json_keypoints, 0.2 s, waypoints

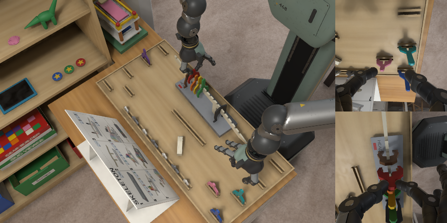R 474 -139 167, -3 9 -99, -100 5 4, 8, tips 0 -12 144, 23 79 145, 0 14 146, -23 79 145. L 618 269 177, 16 -6 -99, 11 99 -5, 44, tips 0 31 145, 23 -101 131, 0 -30 147, -23 -103 129. Base. Camera 971 438 1258, -25 -40 -88, -79 61 -5
{"right": {"points": [478.5, -150.6, 286.3, 488.6, -140.0, 166.3, 460.2, -138.7, 167.5], "thumb": [0.0, -12.4, 144.4], "index": [23.0, 79.1, 144.9], "middle": [0.0, 13.7, 145.9], "ring": [-23.0, 78.9, 144.9]}, "left": {"points": [598.9, 276.9, 295.5, 621.5, 300.9, 175.8, 614.2, 237.8, 178.7], "thumb": [0.0, 31.5, 144.9], "index": [23.0, -101.0, 130.7], "middle": [0.0, -29.7, 146.5], "ring": [-23.0, -102.5, 128.9]}, "base": [0.0, 0.0, 0.000]}

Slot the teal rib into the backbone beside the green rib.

{"right": {"points": [478.7, -150.7, 286.3, 484.5, -139.8, 166.6, 464.5, -138.9, 167.3], "thumb": [0.0, -1.5, 140.1], "index": [23.0, 79.0, 145.0], "middle": [0.0, -4.4, 138.0], "ring": [-23.0, 78.5, 145.1]}, "left": {"points": [610.4, 310.9, 273.3, 631.3, 337.5, 153.8, 630.6, 273.7, 156.5], "thumb": [0.0, 31.8, 144.7], "index": [23.0, -103.5, 128.2], "middle": [0.0, -30.1, 146.5], "ring": [-23.0, -102.4, 129.0]}, "base": [0.0, 0.2, 0.000]}
